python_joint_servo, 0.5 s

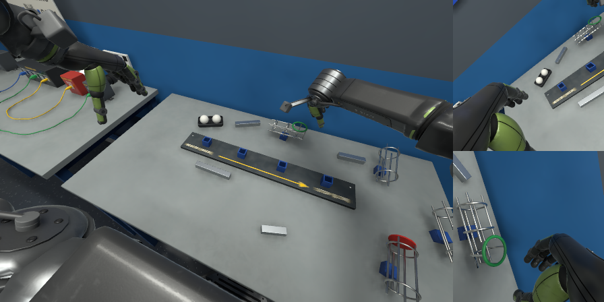R joints 98 8 -106 62 -121 63 -146, 678 -59 993, 19 -45 -88, 92 39 0, 45, tips 15 17 124, 21 77 125, 4 77 125, -12 77 122, -27 79 109. L joints 55 113 -23 129 105 -74 29, 312 382 1159, 0 0 -100, -100 0 0, 96, tips 15 12 123, 21 -106 124, 4 -106 125, -13 -107 122, -28 -104 102. Torso joints 421. Base. Camera 94 35 1388, 60 27 -75, 40 -91 0
right.servo_j([1.703, 0.137, -1.853, 1.082, -2.113, 1.101, -2.545])
right.gripper.move(0.045)
right.move_thumb(0.015, 0.017, 0.124)
right.move_index(0.021, 0.077, 0.125)
right.move_middle(0.004, 0.077, 0.125)
right.move_ring(-0.012, 0.077, 0.122)
right.move_little(-0.027, 0.079, 0.109)
left.servo_j([0.964, 1.968, -0.398, 2.254, 1.836, -1.296, 0.506])
left.gripper.move(0.096)
left.move_thumb(0.015, 0.012, 0.123)
left.move_index(0.021, -0.106, 0.124)
left.move_middle(0.004, -0.106, 0.125)
left.move_ring(-0.013, -0.107, 0.122)
left.move_little(-0.028, -0.104, 0.102)
torso.move(0.421)
base.move(0.000, 0.000, 0.000)

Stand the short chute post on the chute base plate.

right.servo_j([1.680, 0.352, -1.913, 1.181, -2.171, 1.118, -2.429])
right.move_little(-0.027, 0.080, 0.109)
left.servo_j([0.966, 1.969, -0.403, 2.252, 1.836, -1.294, 0.502])
